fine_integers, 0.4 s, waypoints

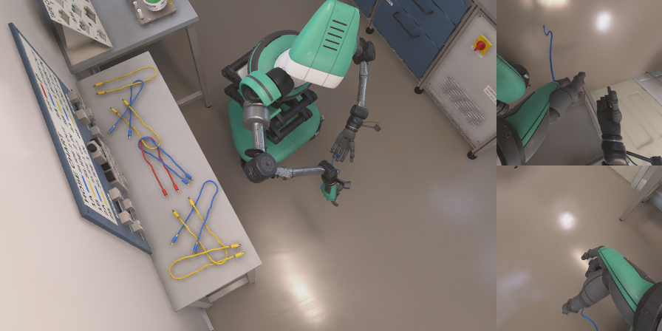R 608 -110 531, 29 64 -71, 28 -77 -57, 71, tips 15 -12 123, 16 106 123, 6 44 75, -10 40 66, -21 39 60. L 487 -17 589, 38 -92 7, -2 7 100, 0, tips 64 -96 80, 23 -81 105, 4 -84 111, -13 -78 106, -32 -69 92. Base. Camera 751 -737 2209, -29 22 -93, 64 77 -2
60752,-10961,53132,-24129,-2204,-4943,7136,1494,-1184,12278,1552,10552,12336,639,4353,7476,-992,4034,6581,-2123,3915,5985,48747,-1716,58885,14808,2936,3080,0,6443,-9565,7952,2298,-8075,10485,447,-8413,11089,-1341,-7824,10647,-3153,-6879,9158,0,0,0

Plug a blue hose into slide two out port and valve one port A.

60744,-10965,53119,-24130,-2204,-4939,7186,1487,-1186,12276,1545,10546,12339,638,4352,7465,-999,3970,6569,-2098,3913,5969,50250,2011,62452,14763,2908,3081,0,6517,-9631,7892,2259,-8074,10465,446,-8410,11167,-1341,-7826,10546,-3177,-6925,9239,8,-7,0
